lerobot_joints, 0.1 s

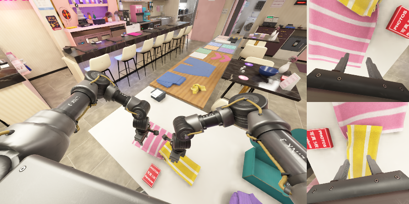R joints 83 1 -121 109 -63 -16 -62, 362 -48 84, 0 0 -100, 98 -21 0, 52. L joints 83 21 -120 112 -62 -17 77, 407 163 87, -1 0 -100, -98 20 1, 51. Torso joints 836. Base. Head 15 45. Camera 128 21 754, 68 18 -71, 26 -97 0
{"right_j1.pos": 82.5, "right_j2.pos": 0.8, "right_j3.pos": -120.6, "right_j4.pos": 109.1, "right_j5.pos": -63.0, "right_j6.pos": -16.5, "right_j7.pos": -61.6, "right_grip.pos": 47, "left_j1.pos": 83.2, "left_j2.pos": 20.7, "left_j3.pos": -119.7, "left_j4.pos": 111.8, "left_j5.pos": -62.0, "left_j6.pos": -16.9, "left_j7.pos": 76.6, "left_grip.pos": 47, "t1.pos": 835.9, "forward.pos": 0.0, "left.pos": 0.0, "turn_left.pos": 0.0, "pan.pos": 15.1, "tilt.pos": 45.0}

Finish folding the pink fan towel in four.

{"right_j1.pos": 83.3, "right_j2.pos": 0.9, "right_j3.pos": -119.7, "right_j4.pos": 100.6, "right_j5.pos": -61.9, "right_j6.pos": -11.6, "right_j7.pos": -67.5, "right_grip.pos": 47, "left_j1.pos": 84.1, "left_j2.pos": 20.9, "left_j3.pos": -119.3, "left_j4.pos": 102.4, "left_j5.pos": -60.5, "left_j6.pos": -11.8, "left_j7.pos": 66.5, "left_grip.pos": 47, "t1.pos": 835.8, "forward.pos": 0.0, "left.pos": 0.0, "turn_left.pos": 0.0, "pan.pos": 15.1, "tilt.pos": 45.0}
